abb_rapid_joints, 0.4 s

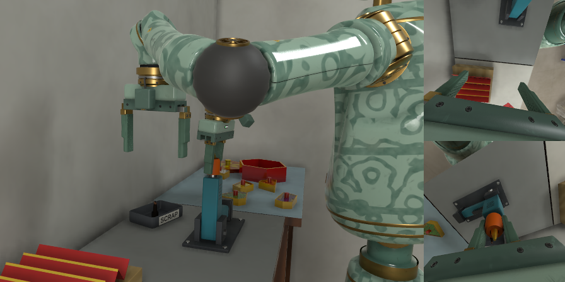R joints 90 -11 -94 79 112 -103 123, 408 135 952, 9 0 -100, 0 100 0, 32. L joints 63 66 -46 113 134 -136 -173, 422 357 1027, 0 -1 -100, -100 -8 0, 110. Torso joints 339. Base. Camera 16 918 1140, 45 -88 -14, -89 -46 3
T_ROB_R: MoveAbsJ [90.4,-11.1,-94.2,78.5,111.8,-103.5,122.8], vmax, fine, tool0;
T_ROB_R: g_MoveTo 32.5;
T_ROB_L: MoveAbsJ [63.2,66.2,-45.7,113.5,134.1,-135.7,-173.3], vmax, fine, tool0;
T_ROB_L: g_MoveTo 109.6;
Set_torso [339.4];
Set_base [0.0,0.0,0.0];

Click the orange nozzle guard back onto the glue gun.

T_ROB_R: MoveAbsJ [87.4,-11.6,-95.6,76.7,108.3,-101.3,121.0], vmax, fine, tool0;
T_ROB_R: g_MoveTo 22.5;
T_ROB_L: MoveAbsJ [63.2,65.9,-45.6,112.8,134.0,-135.8,-173.6], vmax, fine, tool0;
T_ROB_L: g_MoveTo 110.0;
